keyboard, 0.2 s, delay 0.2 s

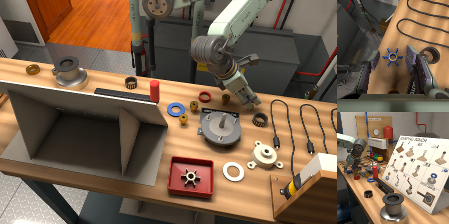R 265 556 541, 64 76 11, 17 0 -99, 60. Base. Camera 587, 1 77 64, 100 -2 0

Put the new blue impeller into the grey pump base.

> x21
